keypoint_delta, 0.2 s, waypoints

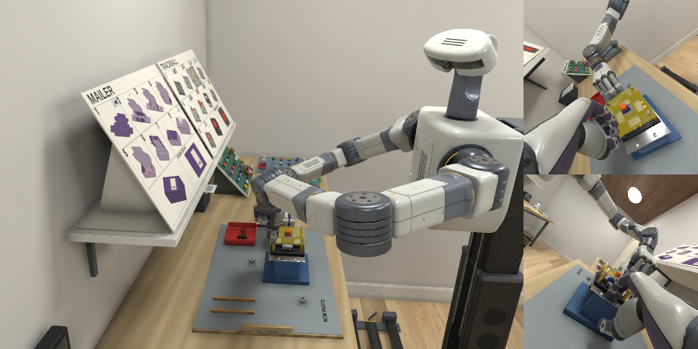R 94 647 1181, -5 81 -59, -5 -59 -80, 36, tips 15 21 125, 23 72 125, 6 72 125, -10 40 66, -21 39 60. L 44 586 1057, 0 100 1, -2 1 -100, 10, tips 17 -34 124, 24 -61 125, 5 -56 124, -10 -42 56, -22 -42 51. Base. Camera 1579, 1 36 93, 100 -2 0

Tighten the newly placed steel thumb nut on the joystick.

R499510500501493492502512515t500500500i500500500m499485497r500500500l500500500 L499501501499500508499500490t496481492i497512496m501504498r500500500l501501501
